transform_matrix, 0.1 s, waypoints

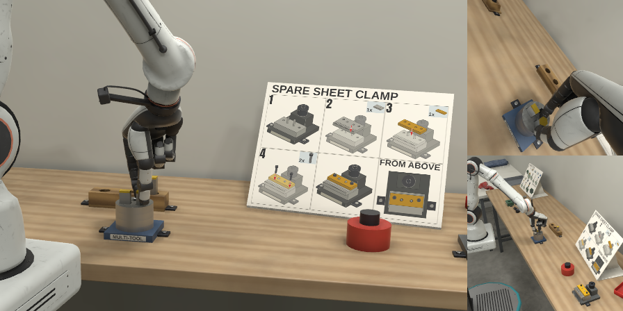R 509 -76 89, -3 -2 -100, 82 57 -4, 5, tips 21 48 177, 22 84 178, 10 65 89, -14 61 80, -31 59 72. Camera -762 -576 479, 95 24 -23, 25 -97 2
matrix: -0.575 0.818 -0.027 0.509 0.818 0.574 -0.024 -0.076 -0.004 -0.036 -0.999 0.089; gripper: 0.005; thumb: 0.021 0.048 0.177; index: 0.022 0.084 0.178; middle: 0.010 0.065 0.089; ring: -0.014 0.061 0.080; little: -0.031 0.059 0.072

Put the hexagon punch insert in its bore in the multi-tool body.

matrix: -0.575 0.818 -0.027 0.510 0.818 0.574 -0.025 -0.076 -0.005 -0.036 -0.999 0.105; gripper: 0.008; thumb: 0.021 0.045 0.177; index: 0.022 0.086 0.178; ring: -0.014 0.060 0.079; little: -0.030 0.059 0.073
